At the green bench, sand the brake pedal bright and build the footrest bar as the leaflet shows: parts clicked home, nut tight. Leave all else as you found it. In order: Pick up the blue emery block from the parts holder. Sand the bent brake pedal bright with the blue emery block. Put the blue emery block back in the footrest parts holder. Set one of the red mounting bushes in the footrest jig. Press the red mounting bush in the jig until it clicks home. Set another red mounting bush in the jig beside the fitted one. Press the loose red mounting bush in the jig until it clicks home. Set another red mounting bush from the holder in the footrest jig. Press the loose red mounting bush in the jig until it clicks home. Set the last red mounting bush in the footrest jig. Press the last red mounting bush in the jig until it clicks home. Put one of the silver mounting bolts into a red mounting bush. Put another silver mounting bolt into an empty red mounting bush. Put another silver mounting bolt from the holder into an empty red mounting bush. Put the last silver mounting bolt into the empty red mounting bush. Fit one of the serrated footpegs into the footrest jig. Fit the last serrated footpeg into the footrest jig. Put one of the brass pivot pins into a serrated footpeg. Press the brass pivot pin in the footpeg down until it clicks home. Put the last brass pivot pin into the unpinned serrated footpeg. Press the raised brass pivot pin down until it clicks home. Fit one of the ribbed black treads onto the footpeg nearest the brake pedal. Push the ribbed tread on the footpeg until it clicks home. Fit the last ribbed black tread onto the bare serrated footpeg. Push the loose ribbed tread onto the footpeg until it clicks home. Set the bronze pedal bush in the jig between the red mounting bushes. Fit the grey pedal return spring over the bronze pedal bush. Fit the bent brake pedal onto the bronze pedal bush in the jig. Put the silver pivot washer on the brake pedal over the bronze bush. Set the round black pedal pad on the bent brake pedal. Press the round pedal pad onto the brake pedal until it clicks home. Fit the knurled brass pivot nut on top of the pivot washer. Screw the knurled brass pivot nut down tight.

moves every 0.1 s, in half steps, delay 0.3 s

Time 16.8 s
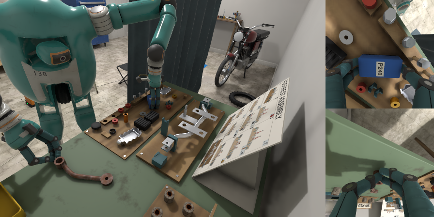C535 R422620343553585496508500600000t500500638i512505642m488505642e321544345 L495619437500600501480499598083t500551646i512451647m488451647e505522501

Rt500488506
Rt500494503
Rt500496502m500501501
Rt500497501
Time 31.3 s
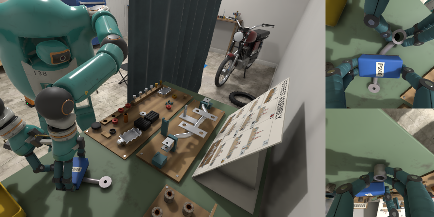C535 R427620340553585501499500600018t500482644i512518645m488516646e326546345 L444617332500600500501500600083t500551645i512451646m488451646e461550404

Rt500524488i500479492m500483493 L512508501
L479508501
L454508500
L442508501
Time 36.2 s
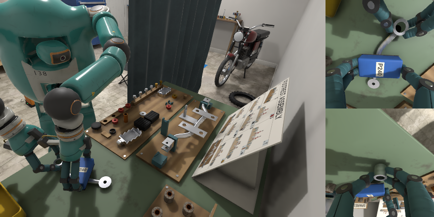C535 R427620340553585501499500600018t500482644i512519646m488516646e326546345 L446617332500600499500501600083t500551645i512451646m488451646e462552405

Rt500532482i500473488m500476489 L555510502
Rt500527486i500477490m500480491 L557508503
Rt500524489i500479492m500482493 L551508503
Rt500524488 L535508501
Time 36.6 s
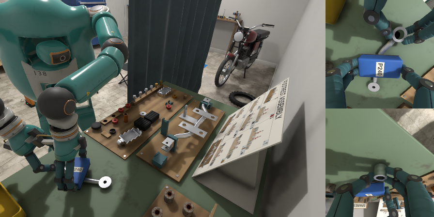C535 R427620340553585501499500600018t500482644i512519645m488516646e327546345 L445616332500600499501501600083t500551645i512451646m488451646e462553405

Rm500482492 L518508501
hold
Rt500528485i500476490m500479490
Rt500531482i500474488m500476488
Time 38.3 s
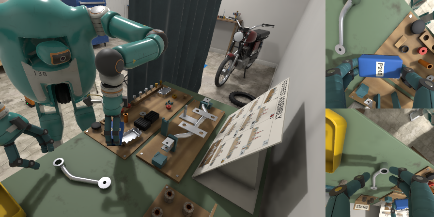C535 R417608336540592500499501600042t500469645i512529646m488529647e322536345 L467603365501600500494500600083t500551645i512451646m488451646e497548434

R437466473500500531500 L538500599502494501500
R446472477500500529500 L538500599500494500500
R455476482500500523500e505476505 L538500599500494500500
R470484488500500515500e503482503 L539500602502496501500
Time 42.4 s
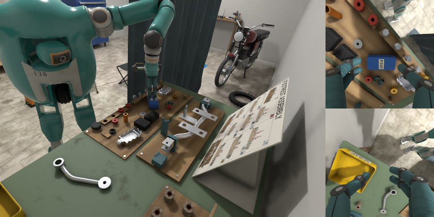C535 R391595325501600500499500600043t500469646i512529646m488529647e321523347 L490605435501600500486500599079t500548645i512452647m488452647e504521505

L407502454500532500500t500492500i500503500m500503500
L409498455500532500500t500493500i500510499m500509499
L408506459501532502500t500498500i500502500m500501500
L411500455500532500500t500499500
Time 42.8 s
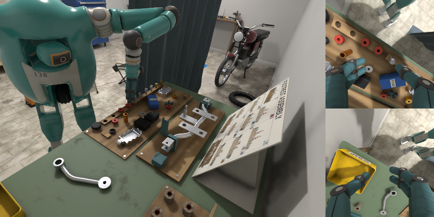C535 R391594325501600500499500600043t500469646i512529646m488529647e321523346 L470604425501600500510500599065t500543645i512460647m488462647e510532490

L409500455500532500500
L408500457502532501500
L410500457499532502500e456524387
L411502455499532502500
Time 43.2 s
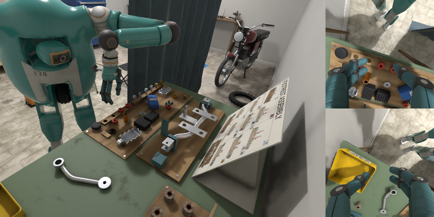C535 R391595325501600500499500600043t500469646i512529646m488529647e321523347 L450604415501600500534500594057t500538645i512464647m488464647e510545465

L414504458500530500500
L417508461500528500500
L430512467499524502500
L450514476499518502500
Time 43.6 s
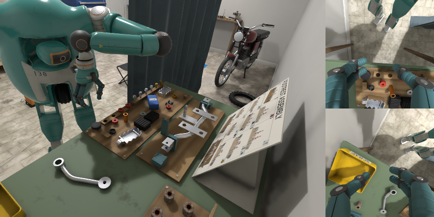C535 R391595325500600500499500600043t500469646i512529646m488529647e321523347 L430605406500600500556500583058t500538645i512463647m488463647e500551439

L475508487498510499500
L493504496
L500500500499500502500
hold
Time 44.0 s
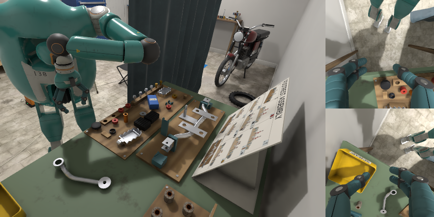C535 R391595325501600500499500600043t500469646i512529646m488529647e321523347 L417607400500600500569499573058t500538645i512463647m488463647e489555424

L500500500 B500500501
B504499508
B510497520
B517496535
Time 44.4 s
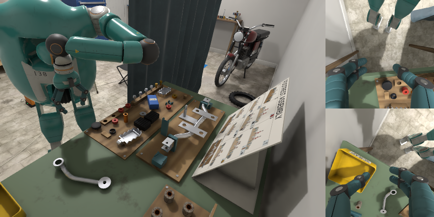C535 R391595325501600500499500600043t500469646i512529646m488529647e321523347 L417607399500600500569500572058t500538645i512463647m488463647e488555423

B524495548
B529494558
B532493565
B534493571
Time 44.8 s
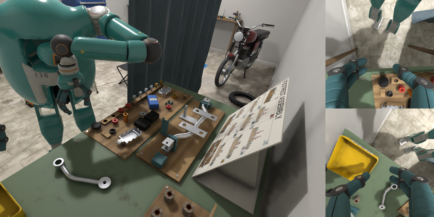C535 R403595322501600500491500600043t500469646i512529646m488529647e328523340 L422607398500600500563500578058t500538645i512463647m488463647e491555426

B535493573
B535494571
B533494566
B529494559
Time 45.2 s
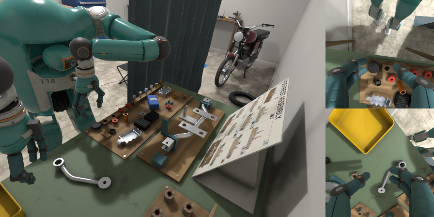C535 R439595317501600500468500595043t500469646i512529646m488529647e366523316 L441607395500600500544500590058t500538645i512463647m488463647e501555440

B523495548
B517496536
B510498522
hold
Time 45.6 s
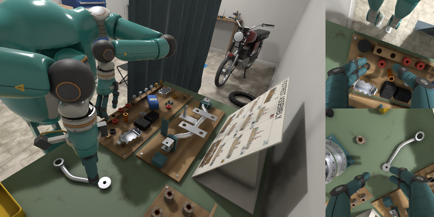C535 R466595318500600501453500588043t500469646i512529646m488529647e390523306 L455607396500600500528500596058t500538645i512463647m488463647e506555449

hold
hold
hold
hold
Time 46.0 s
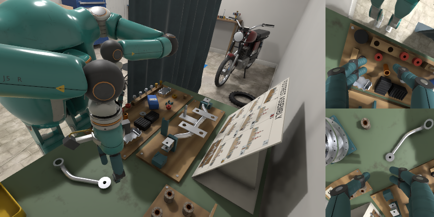C535 R475595320500600500448500586043t500469646i512529646m488529647e403523303 L459607397500600500523500597058t500538645i512463647m488463647e508555454

hold
hold
L500504500t500499500i500501500m500501500
L498520499t500495500i500505500m500505500
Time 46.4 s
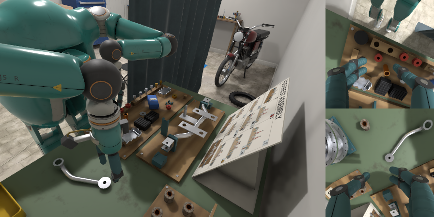C535 R474595320500600500448500586043t500469646i512529646m488529647e403523303 L459607397500600500523500597058t500538645i512463647m488463647e508555454

L497538497
L497542497500502500500t500495500i500505500m500505500
L499534498t500499500i500501500m500501500
L498520499t500489498i500508498m500508498
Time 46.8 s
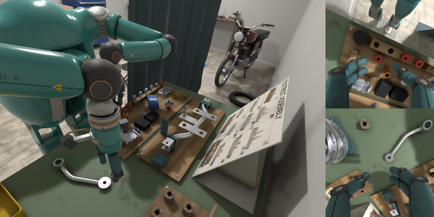C535 R474595320500600500448500586043t500469646i512529646m488529647e403523303 L458611397500600500523500597051t500535645i512467647m488466647e507558454

Lt500497500i500503500m500503500
Lt500489497i500509498m500509498
Lt500503501i500499501m500499501
Lt500498501i500502501m500503501
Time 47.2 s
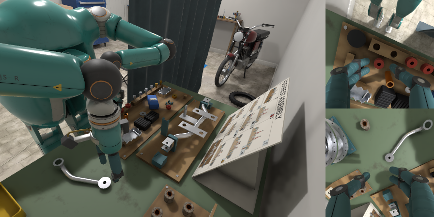C535 R474595320500600500448500586043t500469646i512529646m488529647e403523303 L458616397500600500524500597040t500528645i512472646m488471646e507561454

L502506499t500498502i500503501m500503501
L502512499i500505500m500505500
L500512500t500495500i500505500m500506500
L500508500t500494500i500505500m500505500
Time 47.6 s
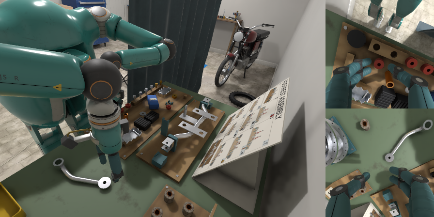C535 R474595320500600500448500586043t500469646i512529646m488529647e403523303 L458616396500600500524500597035t500526645i512474647m488474647e507561454

L500504500t500494500i500505500m500505500
Lt500494500i500505500m500505500
Lt500494500i500505500m500505500
Lt500500499i500501500m500505500
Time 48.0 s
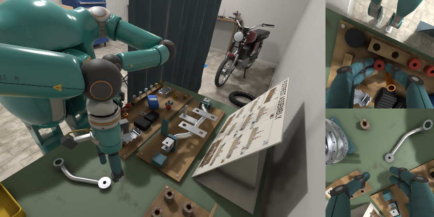C535 R474595320500600500448500586043t500469646i512529646m488529647e403523303 L458619396500600500524500597022t500520646i512480647m488481647e507562454

Li500500499m500506500
Lt500494498i500505498m500502499
Lt500487496i500508497m500505497
Li500508498
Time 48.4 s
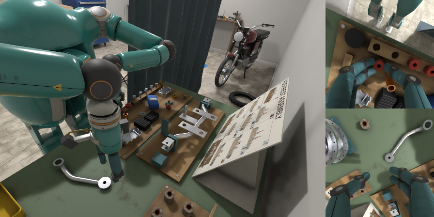C535 R474595320500600500448500586043t500469646i512529646m488529647e403523303 L458619396500600500524500597017t500518646i512482647m488486647e507562454

Lt500488496i500509497m500507497
Li500511497m500508497
L500498500
L500486500
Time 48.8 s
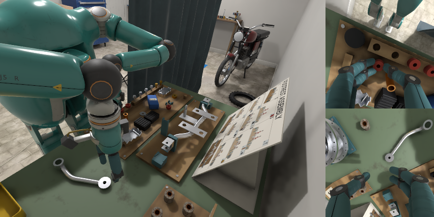C535 R474595320500600500448500586043t500469646i512529646m488529647e403523303 L458619396500600500524500597014t500515645i512482647m488485646e507562454

L500470500
L505450497
L512434495
L522418494
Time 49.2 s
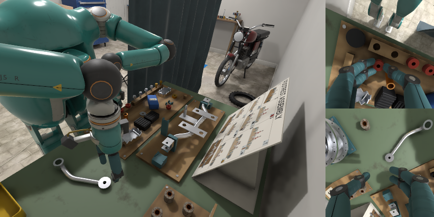C535 R474595320500600500448500586043t500469646i512529646m488529647e403523303 L458617396500600500524500597014t500515646i512482647m488485646e507561454

L534410490
L552420485500502500500
L572438478
L590466474500502500500
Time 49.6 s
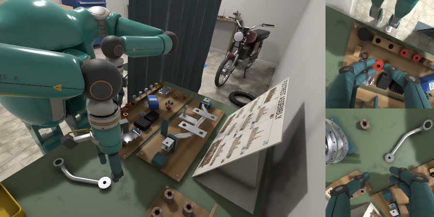C535 R474595320500600500448500586043t500469646i512529646m488529647e403523303 L462601395500600500524500597014t500515646i512482647m488485646e508553454

L597486472500504500500
L598496473i500511496m500509497
R500500500 L598498473501502498500t500488495i500512496
L601500471499504498500t500487495m500510497
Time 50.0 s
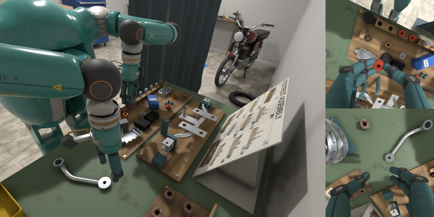C535 R474595320500600500448500586043t500469646i512529646m488529647e403523303 L478590390500600500525500597014t500515646i512482647m488485646e510544457

L601500469499504498500t500485494i500514495m500511496
L599500471
L599500471501502498500
L599502471501504498500
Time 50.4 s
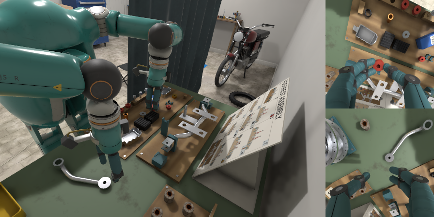C535 R474595320500600500448500586043t500469646i512529646m488529647e403523303 L503589383500600500528500596014t500515646i512483647m488486647e510543457

L597502470499504498500
L595508470
L591518471499502498500
L572526478501504498500
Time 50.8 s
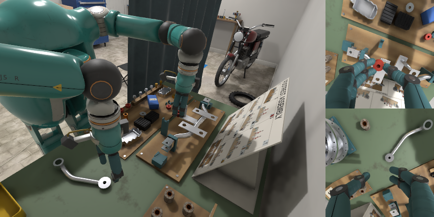C535 R474595320500600500448500586043t500469646i512529646m488529647e403523303 L522590377499600501530500595013t500515646i512483647m488486647e508542451

L552528483
L526518488
L507506496
Lt500487495i500513495m500509496
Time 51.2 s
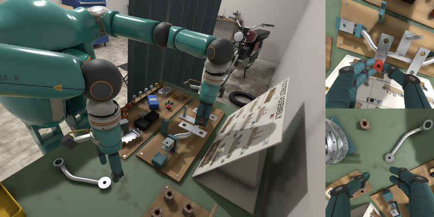C535 R474595320500600500448500586043t500469646i512529646m488529647e403523303 L541595371499600500532500595013t500515646i512483647m488486647e502542435

Lt500490496i500511496m500508497
hold
Lt500489496
Lm500507497
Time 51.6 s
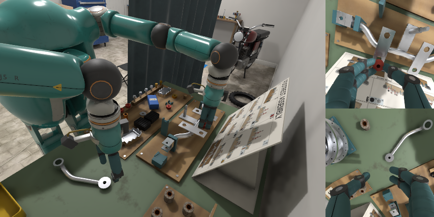C535 R474595320500600500448500586043t500469646i512529646m488529647e403523303 L542595370500600500532500595013t500515646i512483647m488486646e502542433

hold
hold
L498512501496500507500
L495524503492500512500
L497528503494500509500
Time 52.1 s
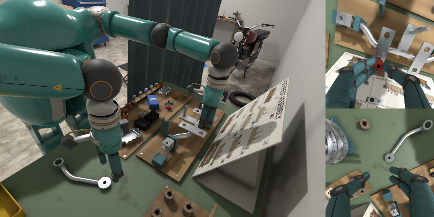C535 R474595320500600500448500586043t500469646i512529646m488529647e403523303 L542595370500600500532500595014t500515646i512483647m488486646e502542434

L502522501
L503516497
L502512499
L502508501
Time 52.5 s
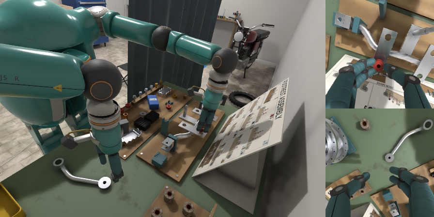C535 R474595320500600500448500586043t500469646i512529646m488529647e403523303 L541600371494600496532505595014t500515646i512483647m488486646e502545435

hold
hold
hold
Lt500492497i500508497m500505498
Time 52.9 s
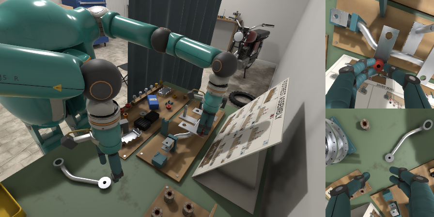C535 R474595320500600500448500586043t500469646i512529646m488529647e403523303 L542602370494600496532505595014t500515646i512483647m488486646e502546434

L500498500t500497499i500503499m500502499
L500496500t500501500i500499500m500499500
L500494500t500502500i500498500m500498500
L498492499502500499500t500503500i500497500m500497500
L498490499503500495500t500504500i500496500m500496500
L499490498504500493500t500507500i500493500m500492500
L498492499504500493500i500497499m500494500
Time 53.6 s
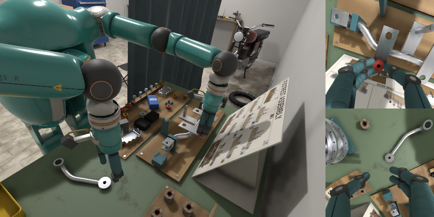C535 R474595320500600500448500586043t500469646i512529646m488529647e403523303 L542601370494600496532505595018t500517646i512481647m488484646e502546434

L498496499503500495500t500503499e501490502
Li500501500
hold
hold
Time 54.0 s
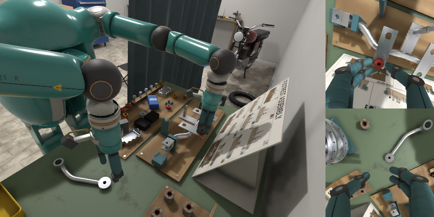C535 R474595320500600500448500586043t500469646i512529646m488529647e403523303 L541599370499600499532501595031t500524646i512476646m488477646e502544434

Lt500496500i500504500m500504500
Li500505500
Lt500496500i500505500m500504500
Lt500496500i500505500m500505500
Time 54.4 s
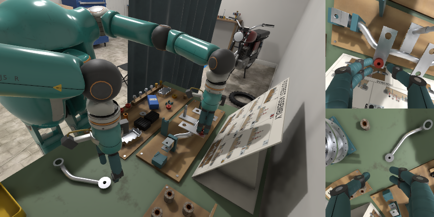C535 R474595320500600500448500586043t500469646i512529646m488529647e403523303 L541599370500600500532500595031t500524645i512477647m488477646e502543434

Lt500496500i500505500
Lt500496500i500505500m500505500
Lt500496500i500505500m500505500
Lt500496500i500505500m500505500
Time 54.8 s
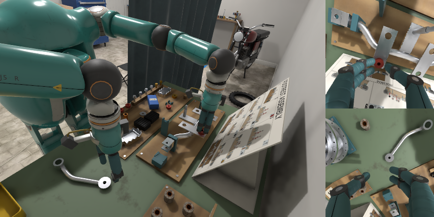C535 R474595320500600500448500586043t500469646i512529646m488529647e403523303 L541599370500600500532500595018t500518645i512483647m488483646e502543434

Lt500496500m500505500
Lt500496499i500504499m500503499
L500502500t500486494i500512495m500511496
L500508500t500496499i500504499m500503499
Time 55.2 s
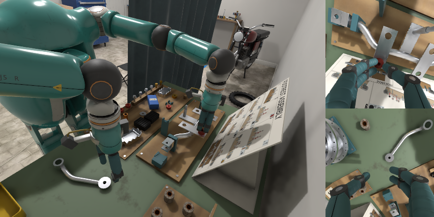C535 R474595320500600500448500586043t500469646i512529646m488529647e403523303 L541599370500600500532500595009t500514645i512488647m488488646e502543434

L500512500t500490496i500508497m500508497
L500514500t500506503i500495502m500496502
L500514500i500494502m500495502
L500520500i500493503
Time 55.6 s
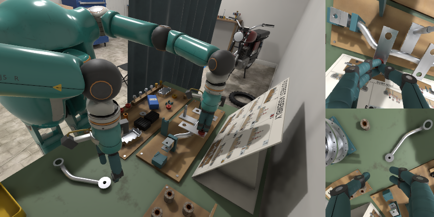C535 R474595320500600500448500586043t500469646i512529646m488529647e403523303 L541601370500600500532500595000t500505643i512496644m488495644e502544434

L502526501t500506503i500493503m500494503
L502532501t500507504i500492504m500493504
L502536501t500508504i500490504m500492504
Lt500509504i500489504m500491504
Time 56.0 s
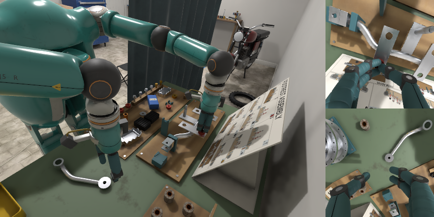C535 R474595320500600500448500586043t500469646i512529646m488529647e403523303 L541601370500600499532501595000t500506643i512495644m488495644e502544434

Lt500511505i500488505m500490504
Lt500512505i500487505
Lt500513506i500486506m500488505
L505500497t500519506i500480505m500483505
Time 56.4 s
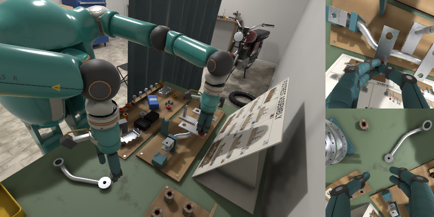C535 R474595320500600500448500586043t500469646i512529646m488529647e403523303 L541601370500600499532501595000t500506643i512495644m488495644e502545434

L501486498t500531505i500469504m500471504
L493476502500498500500t500537501i500461500m500463500
L471466517498486499500t500519498i500478498m500477498
L445470529498476499500t500505498i500494498m500493498
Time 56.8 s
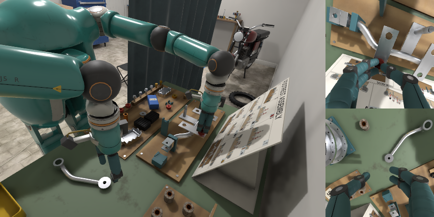C535 R474596320500600501448499586043t500469646i512529646m488529647e403523303 L541600370500600500532500595015t500517647i512485648m488486647e502544433

L432484538500470500500t500497499i500504499m500502499
L422494543501464502500m500504500e521504574
L413498547501458502500i500503500
L408500548499458502500
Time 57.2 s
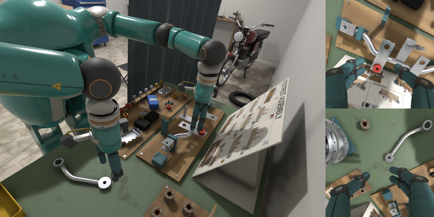C535 R474594320501600500448500586043t500469646i512529646m488529647e403523303 L533594374501600499520501598064t500540646i512459647m488460647e506543443

L406504549499458502500
L406504549501456502500
L408502548501456504500
L408502548501458504500
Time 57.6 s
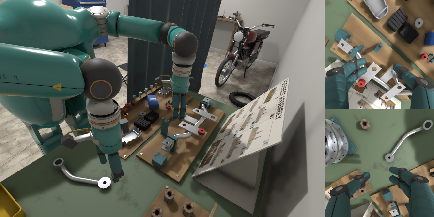C535 R474595320501600500448500586043t500469646i512529646m488529647e403522303 L514594385501600499490501599059t500539646i512463646m488463647e510545458

L408502548501458502500e500500529
L408500548501456502500e500498523
L408502548501456502500e500502516
L408510548501458502500e500508508
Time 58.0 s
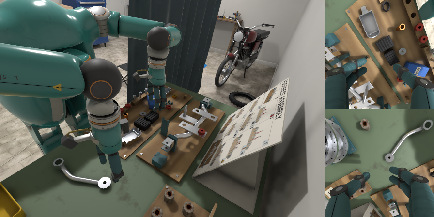C535 R474595320501600500448500586043t500469646i512529646m488529647e403523303 L494594396501600500458501591059t500539646i512463646m488463647e511547468

L411516546499458502500
L420532543499460502500
L434546536501468502500
L454550525502478501500
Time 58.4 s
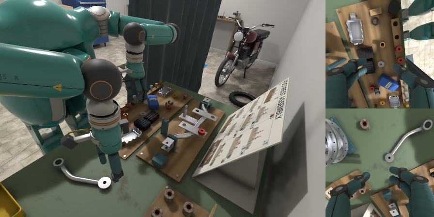C535 R474595320500600500448500586043t500469646i512529646m488529647e403523303 L474595407501600500432501573058t500539646i512463646m488463647e511547472

L472542513500486500500
L486522505
hold
L500500500
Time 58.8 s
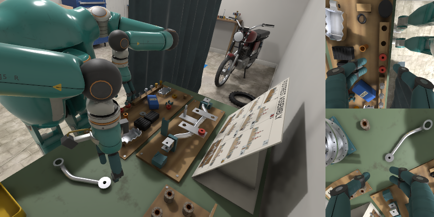C535 R474595320500600500448500586043t500469646i512529646m488529647e403523303 L461605414501600499417501556058t500539646i512463646m488463647e510555471

hold
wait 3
L499516502t500495500i500505500m500505500
L499530504502500501500
L497540503t500495500i500505500m500505500
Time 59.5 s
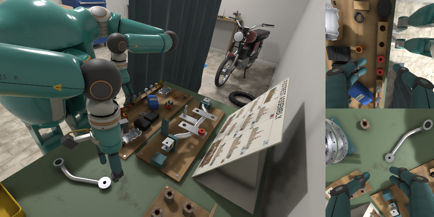C535 R474595320500600500448500586043t500469646i512529646m488529647e403523303 L461606415500600499417501556058t500539646i512463646m488463647e510556471

L497544503t500495500i500505500m500505500
L499540504t500495500i500505500m500505500
L499530502t500495500i500505500m500505500
L499518502t500495500i500505500m500505500
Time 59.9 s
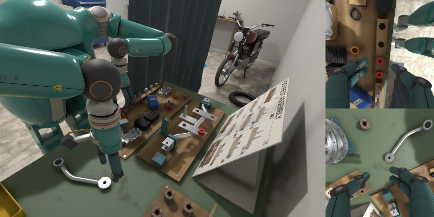C535 R474595320500600500448500586043t500469646i512529646m488529647e403523303 L460613415500600500417500556049t500533646i512468646m488468647e509561472

L500508500t500494500i500505500m500505500
Lt500494500i500505500m500505500
Lt500495500i500505500m500505500
Lt500495500i500505500m500505500
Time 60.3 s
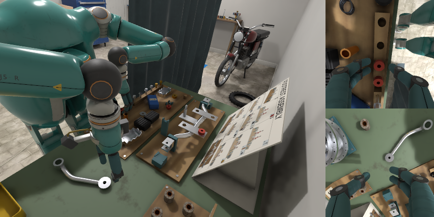C535 R474595320500600500448500586043t500469646i512529646m488529647e403523303 L460618416500600500417500556038t500528646i512473646m488473647e508564473

Lt500495500i500505500m500505500
Lt500495500i500505500m500505500
Lt500495500i500505500m500505500
Lt500500499i500505500m500505500
